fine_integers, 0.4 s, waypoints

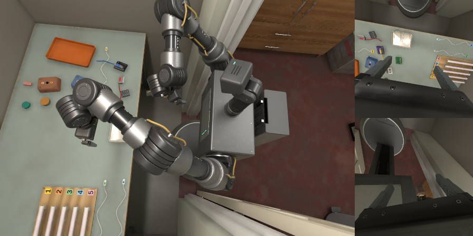R 271 -108 304, -40 -34 -85, 51 -85 10, 110. L 570 140 393, 0 0 -100, 0 100 0, 110. Base. Camera 306 297 1142, -5 -31 -95, -99 -10 8
27092,-10820,30391,27200,7120,-7203,11000,56959,13961,39273,0,-31404,12,11000,0,0,0

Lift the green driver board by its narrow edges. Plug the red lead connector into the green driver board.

27032,-10838,30383,27234,7124,-7152,11000,56849,13919,39320,2,-31412,4,11000,12658,-870,-1418
